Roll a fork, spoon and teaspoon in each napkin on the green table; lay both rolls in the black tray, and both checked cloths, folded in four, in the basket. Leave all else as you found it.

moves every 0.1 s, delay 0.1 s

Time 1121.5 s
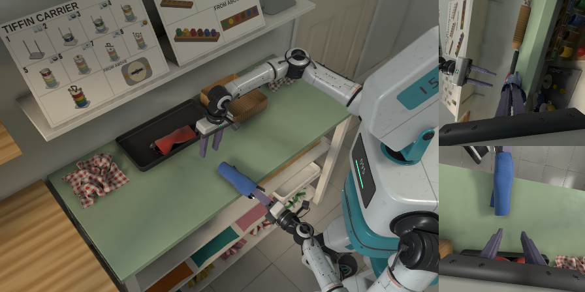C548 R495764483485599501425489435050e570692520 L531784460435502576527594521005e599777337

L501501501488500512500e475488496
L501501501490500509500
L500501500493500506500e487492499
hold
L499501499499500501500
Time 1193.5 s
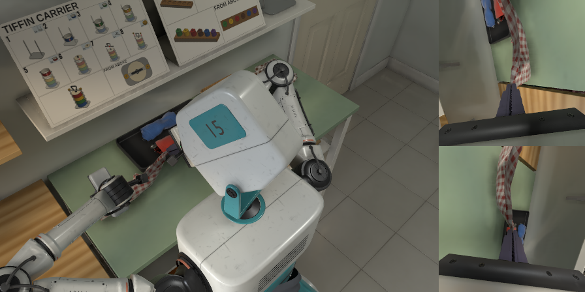C548 R466734459456574551452432556002e548673477 L416735416456574551548567444002e405679319

R514473496505500504500 L513472495505500504500
R513475498505500504500e514485494 L512474496505500504500
R512476498505500504500 L511476497505500504500
R512479498504501503500 L510478497504500503500
R509484499503501502500 L508484498503500502500
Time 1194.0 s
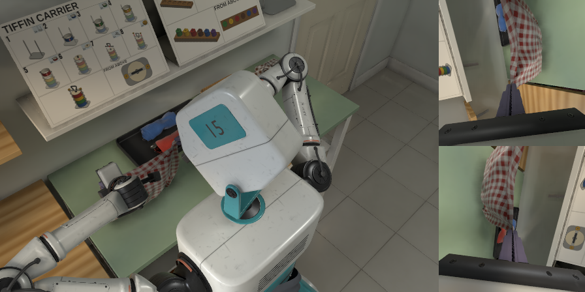C548 R474719457450565558458424549002e556666474 L423720413451565558542576451002e408672316

R505490499502500501500 L505489499502500502500
R502495500501500501500 L502495499
hold
hold
hold
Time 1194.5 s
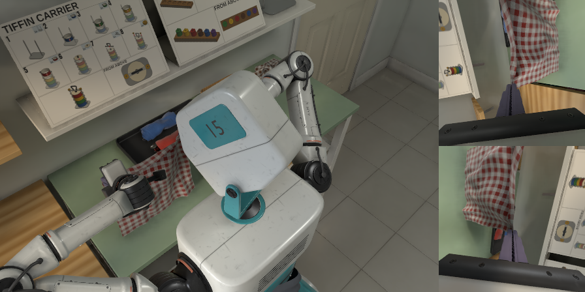C548 R476714456449562560460421547002e559664473 L425714412449562560540579453002e410670316

hold
hold
hold
hold
hold
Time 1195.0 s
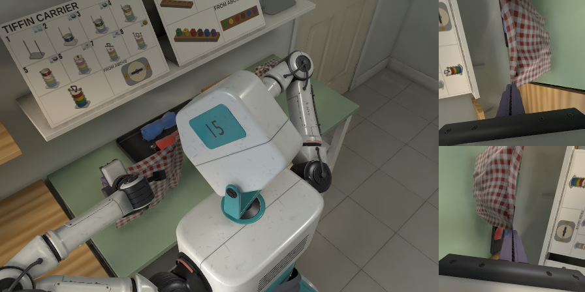C548 R476714456449562560460421547002e559664473 L425715412449562560540579453002e410670316

hold
hold
hold
hold
hold
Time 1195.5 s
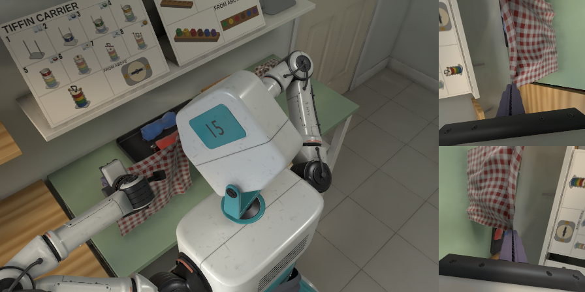C548 R476714456449562560460421547002e559664473 L425715412449562560540579453002e410670316

hold
hold
hold
hold
hold
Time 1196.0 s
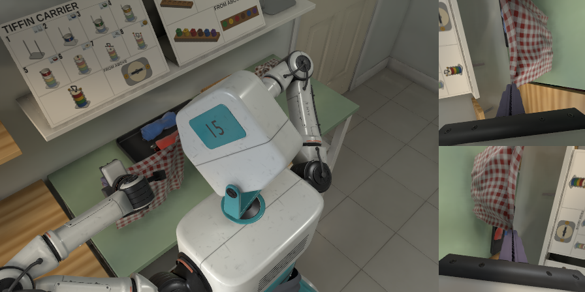C548 R476714456449562560460421547002e559664473 L425715412449562560540579453002e410670316

hold
hold
hold
hold
hold
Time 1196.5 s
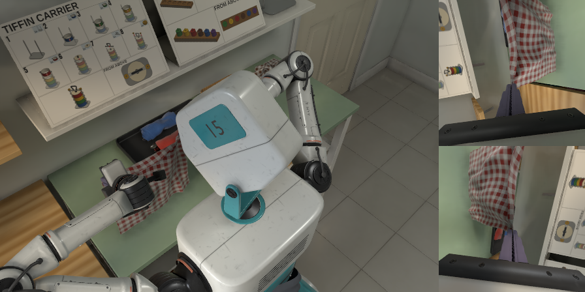C548 R476714456449562560460421547002e559664473 L425715412449562560540579453002e410670316

hold
hold
hold
hold
hold
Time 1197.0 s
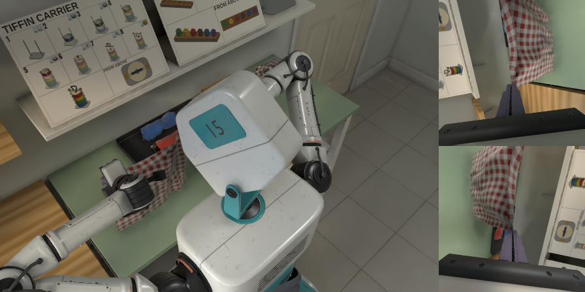C548 R476714456449562560460421547002e559664473 L425715412449562560540579453002e410670316

hold
hold
hold
hold
hold
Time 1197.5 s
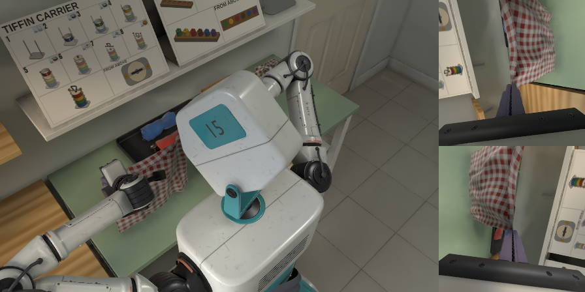C548 R476714456449562560460421547002e559664473 L425715412449562560540579453002e410670316

hold
hold
hold
hold
hold
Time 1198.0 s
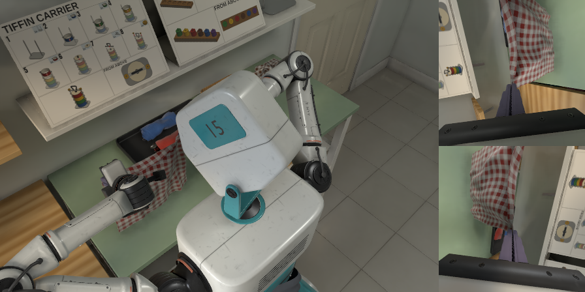C548 R476714456449562560460421547002e559664473 L425715412449562560540579453002e410670316

hold
hold
hold
B495500506
B483500519
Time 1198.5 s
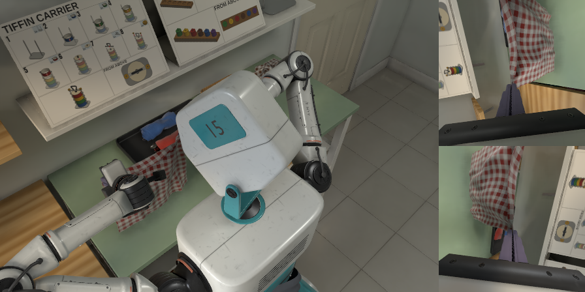C548 R476714456449562560460421547002e559664473 L425715412449562560540578453002e410670316

R500499498 B467499536
L501498497501500501500 B455498550
L501498497 B447497559
B444497562
R500500500500499500500 B446497560
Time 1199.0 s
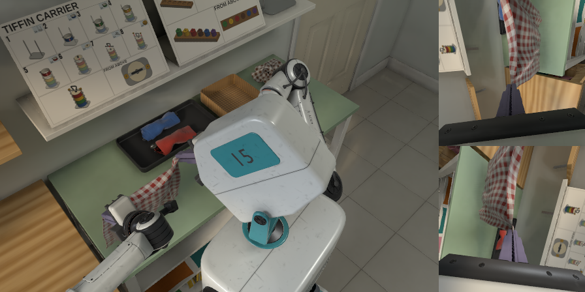C548 R476714431440562550453421539002e555663463 L433715379439562550547579461002e431670286

L501500500500499500500 B453498553
B464498540
B478499524
R499501502 L498501502 B493500509
R499501502 L498501503
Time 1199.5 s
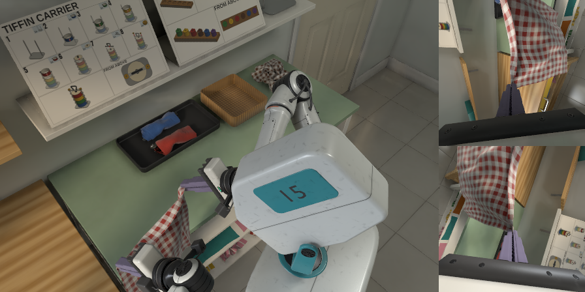C548 R481714407432561540447421531002e553664450 L447714349432561540553579469002e462670254

hold
hold
hold
hold
hold
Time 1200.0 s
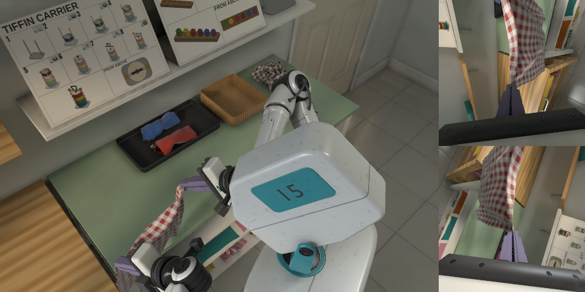C548 R480714408432562540447421531002e553664451 L446714351432562540553579469002e461669255

hold
hold
hold
hold
hold
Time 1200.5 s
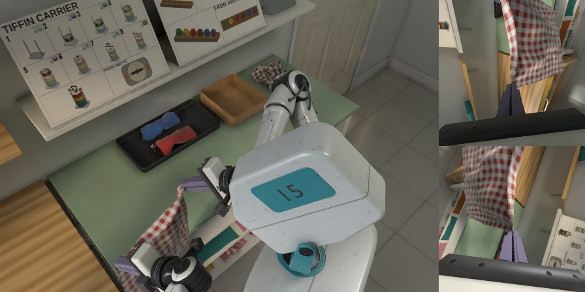C548 R480714408432562540447421531002e553664450 L446714350432562540553579469002e462669255

hold
hold
hold
hold
hold
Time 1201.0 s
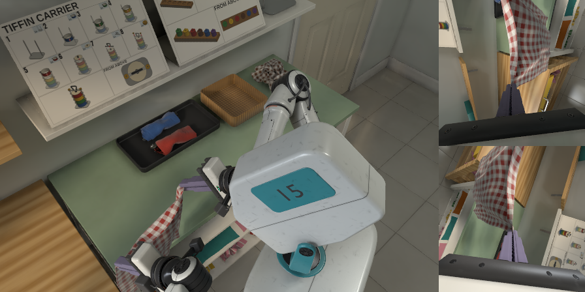C548 R480714408432562540447421531002e553664450 L446714350432562540553579469002e462669255

hold
hold
hold
hold
hold
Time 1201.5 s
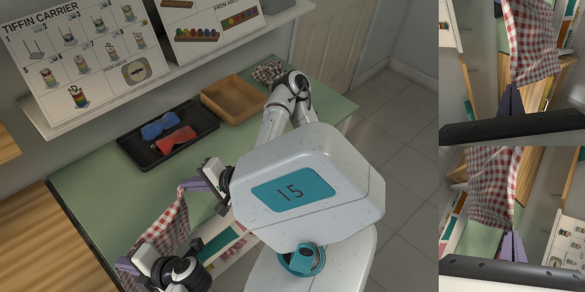C548 R480714408432562540447421531002e553664450 L446714350432562540553579469002e462669255

hold
hold
hold
hold
hold
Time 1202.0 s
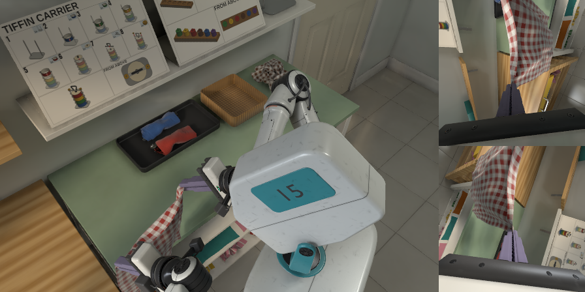C548 R480714408432562540447421531002e553664450 L446714350432562540553579469002e462669255

hold
hold
hold
hold
hold
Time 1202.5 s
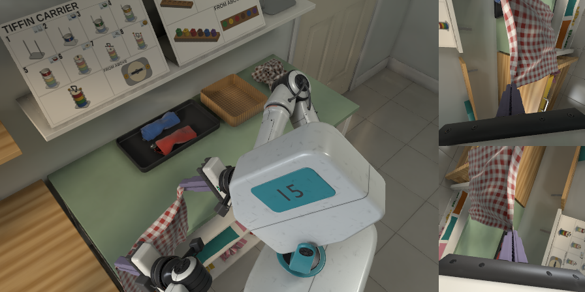C548 R480714408432562540447421531002e553664450 L446714350432562540553579469002e462669255

hold
hold
hold
hold
hold
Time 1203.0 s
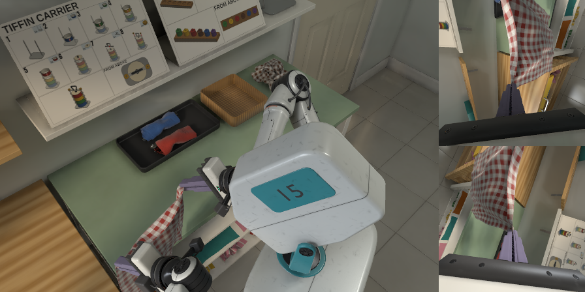C548 R480714408432562540447421531002e553664450 L446714350432562540553579469002e462669255

hold
hold
hold
hold
hold
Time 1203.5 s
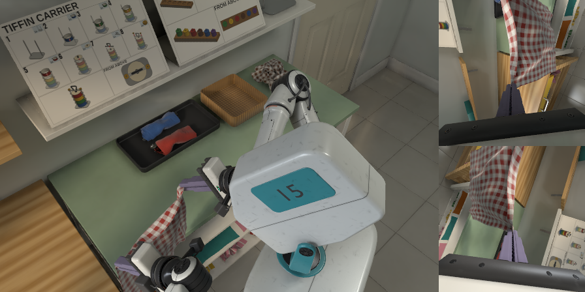C548 R480714408432562540447421531002e553664450 L446714350432562540553579469002e462669255

hold
hold
hold
hold
hold
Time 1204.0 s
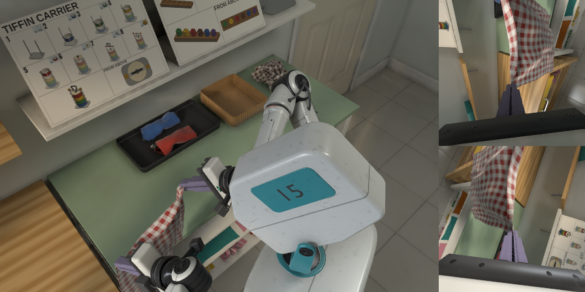C548 R480714408432562540447421531002e553664450 L446714350432562540553579469002e462669255

hold
hold
hold
R504501502499501499500 L501501504499501499500
R509501505498503498500 L503501509498503498500
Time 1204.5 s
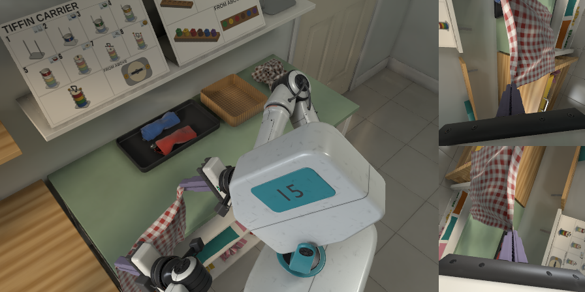C548 R480714408433562540447422532002e553664450 L446715351432562540553579468002e462669255

R515502509497505496500 L506502516497505496500
R521504512496507494500 L507503522496507494500
R526505516495509493500 L509505527495509493500
R529505517494510492500 L510505530494510492500
R531505518493510492500 L511505531494510492500
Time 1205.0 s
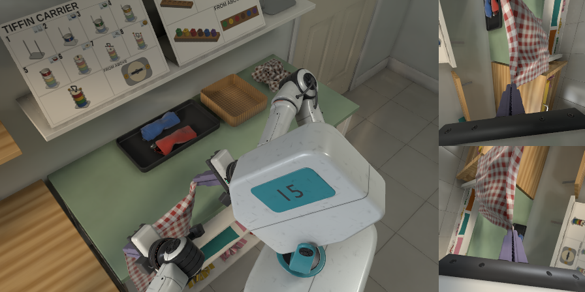C548 R491716414444571543444430544002e559665454 L450716362444571542556570455002e459668262

R530505517493510492500 L511505531494510492500e496494527
R529506517494510492500 L511505529494510493500
R526506516494509492500 L510506527494508493500
R522508515494506493500 L510509523494506493500
R518510515494504494500e522513509 L510511520495504494500
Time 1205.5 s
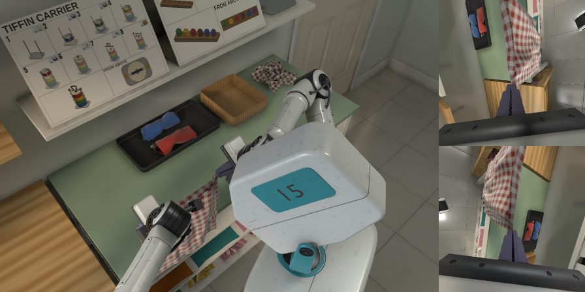C548 R507719423462583541445444562002e570669459 L456720378463584540556555438002e457665278

R515512515495502494500 L510512517495502495500
R512512514496501495500 L510512514495501496500
R510513514496500496500 L509513513496500496500
R510513514495500496500 L508513513496500496500
R508512514496500496500 L506512512496500497500
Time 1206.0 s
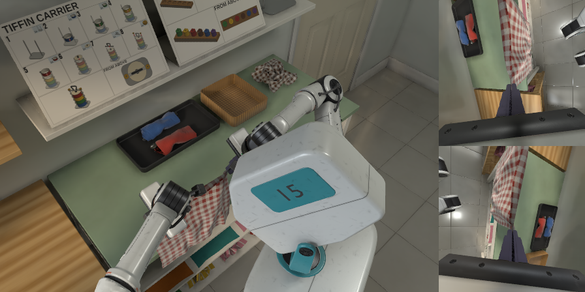C548 R514726431471590534441456568002e581678464 L461726386471590533559544432002e456666292

R504510513497500497500 L502510511497500498500
R499508511 L498508510
R496506510 L495506509499500499500
R494505510 L492505510
R492504510 L490504510500500500500
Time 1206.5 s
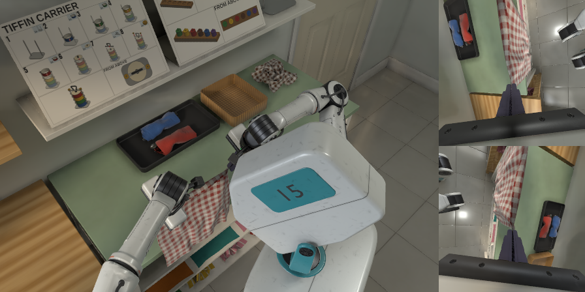C548 R515731438474592530440460569002e587685466 L461731392475592529560539430002e456668300

R490503512 L489503511501500501500
R489503513 L489503513
R488503514501500501500 L488503514501500501500
R487503514 L487502514502500501500
R487503514501500501500 L487503514502500501500e502501509
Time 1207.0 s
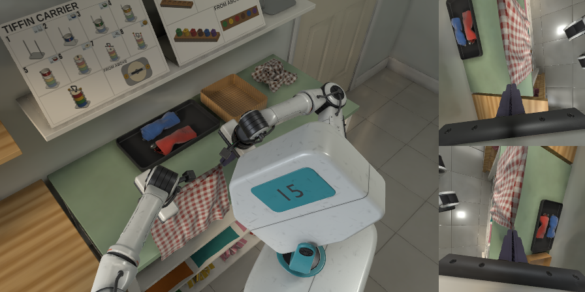C548 R509733445474592531440460569002e586687467 L455733399474591531560541431002e456671305

R487503515502500501500 L487504514501500501500e502502510
R488504515 L488504514
R488506514501500501500 L488506513501500501500
R488506514e501501501 L488506514
R489507514 L488507514
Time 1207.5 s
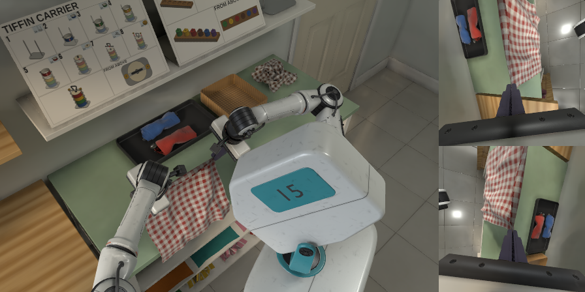C548 R502735453473590533441457568002e585689467 L448735407472590533559543432002e456673310

R489507513500500501500 L488507513501500501500
R488507513501500501500 L488507512
R490507512 L490507512
R490508512501500501500 L491508511500500501500
R491508511 L491508510501500501500
